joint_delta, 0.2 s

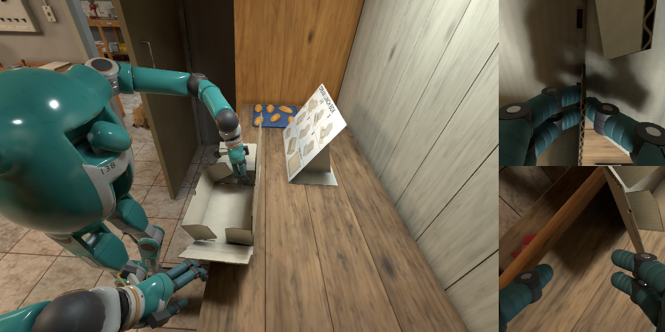R joints 28 76 -20 103 101 -60 -36, 473 -316 93, 35 53 -77, 43 64 64, 52, tips 0 -35 146, 12 34 147, -12 35 147. L joints 77 43 -68 91 68 -81 -27, 535 118 41, 24 0 -97, 1 100 0, 0, tips 0 8 145, 12 -6 146, -12 -6 146. Torso joints 487. Base. Camera 614 -509 599, -8 78 -62, 99 11 2

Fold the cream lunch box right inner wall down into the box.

R524468491483502491470501t500500500i500500500m500501500 L498500498497501499498500t500480488i500515493m500517492 B500500500
